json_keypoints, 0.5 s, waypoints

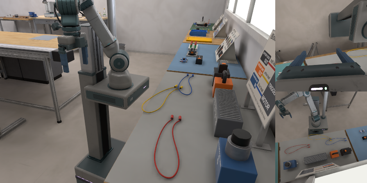R 104 -414 313, 0 0 -100, -1 100 0, 105. Base. Camera 660 -1007 566, -39 81 -43, 90 43 0
{"arm": {"points": [103.4, -414.1, 433.4, 104.3, -476.6, 313.5, 102.8, -351.6, 313.4]}, "base": [0.0, 0.0, 0.000]}

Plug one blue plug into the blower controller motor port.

{"arm": {"points": [139.8, -289.8, 412.6, 158.9, -341.6, 292.9, 131.1, -236.3, 292.5]}, "base": [0.2, 0.0, -0.001]}
